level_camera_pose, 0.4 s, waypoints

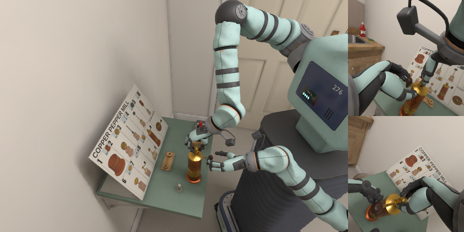R 62 630 460, 0 100 0, -100 0 6, 15, tips 12 25 104, 21 51 105, 5 54 105. L 120 625 419, -58 47 67, 75 0 66, 32, tips 13 -17 105, 20 -62 105, 5 -62 105. Base. Camera 1686, -2 70 71, 100 3 0
R516657365500600500400500506015t500500500i500500500m500500500 L530656355442547567575500566032t500500500i500500500m500500500 B500500500

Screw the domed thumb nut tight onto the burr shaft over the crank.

R515657365500600500427500432027t500494500i499508500m500505500
